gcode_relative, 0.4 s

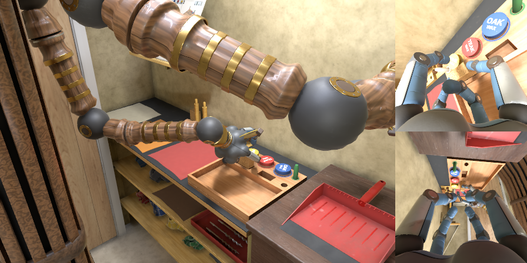R 643 -413 1089, -7 64 -76, -76 46 46, 35, tips 0 -28 179, 28 0 179, 0 27 179, -27 0 179. L 597 -141 898, 73 15 -66, 10 -99 -11, 54, tips 0 31 176, 50 0 179, -2 -43 187, 26 0 114. Base. Camera -171 -857 1531, 54 71 -46, 78 -63 -5

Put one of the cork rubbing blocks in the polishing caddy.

T1 G91 G1 X-0.4 Y0.1 Z0.3 A0.0 B0.0 C0.0 S35.2
T2 G91 G1 X-0.6 Y0.3 Z-8.8 A0.0 B0.0 C0.0 S39.7
